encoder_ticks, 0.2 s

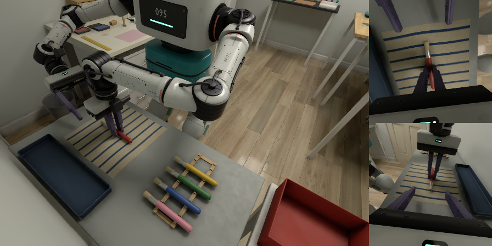R joints 51 61 -66 104 -58 53 -70, 427 -108 50, 1 84 -55, 100 -1 0, 100. L joints 76 17 -83 95 77 -94 -13, 430 20 16, 0 -1 -100, -100 1 0, 16. Torso joints 284. Base. Camera 671 448 523, -60 -37 -71, -57 82 6
2625,2740,1302,3234,1389,2647,1250,100,2912,2237,1106,3133,2922,983,1899,16,284,0,0,2048

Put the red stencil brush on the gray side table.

2625,2740,1302,3235,1388,2646,1251,100,2912,2238,1106,3133,2922,982,1899,30,284,0,0,2048
